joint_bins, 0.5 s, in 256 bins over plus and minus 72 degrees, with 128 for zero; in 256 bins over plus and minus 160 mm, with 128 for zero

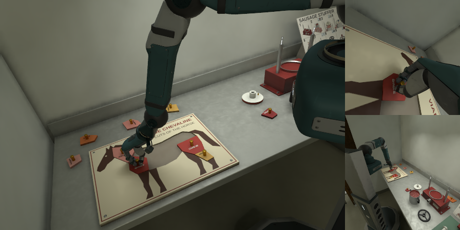R joints -15 77 87 -21 -2, 622 160 33, 0 -2 -100, 96 28 -1, 5, tips 15 35 124, 24 54 125, 7 56 125. Torso joints 828. Base. Camera 132 556 637, 49 -66 -57, -85 -51 -14

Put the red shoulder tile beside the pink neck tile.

128 128 128 128 128 94 128 110 128 129 145 129 128 144 128 128 128 128 128
